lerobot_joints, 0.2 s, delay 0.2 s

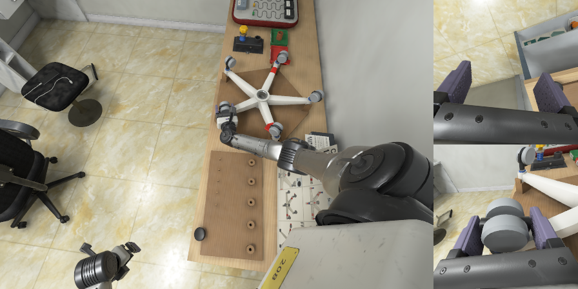R joints 11 25 -23 50 -81 -51 131, 512 -512 130, 71 -69 -10, -70 -72 -1, 67. L joints 7 26 -31 101 26 -94 33, 393 217 167, 0 0 -100, 0 -100 0, 94. Torso joints 627. Base. Head -52 66. Camera 197 -47 952, 25 -32 -91, -79 -62 0
{"right_j1.pos": 10.9, "right_j2.pos": 24.6, "right_j3.pos": -23.5, "right_j4.pos": 50.4, "right_j5.pos": -81.0, "right_j6.pos": -50.6, "right_j7.pos": 131.1, "right_grip.pos": 72, "left_j1.pos": 7.4, "left_j2.pos": 25.7, "left_j3.pos": -31.0, "left_j4.pos": 101.3, "left_j5.pos": 25.9, "left_j6.pos": -93.8, "left_j7.pos": 32.8, "left_grip.pos": 100, "t1.pos": 626.5, "forward.pos": 0.0, "left.pos": 0.0, "turn_left.pos": 0.0, "pan.pos": -52.0, "tilt.pos": 66.0}

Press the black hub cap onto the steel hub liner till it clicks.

{"right_j1.pos": 10.0, "right_j2.pos": 25.0, "right_j3.pos": -22.9, "right_j4.pos": 52.4, "right_j5.pos": -80.2, "right_j6.pos": -50.7, "right_j7.pos": 129.6, "right_grip.pos": 72, "left_j1.pos": 7.4, "left_j2.pos": 25.7, "left_j3.pos": -31.0, "left_j4.pos": 101.4, "left_j5.pos": 25.9, "left_j6.pos": -93.8, "left_j7.pos": 32.8, "left_grip.pos": 100, "t1.pos": 626.4, "forward.pos": 0.0, "left.pos": 0.0, "turn_left.pos": 0.0, "pan.pos": -51.9, "tilt.pos": 66.0}
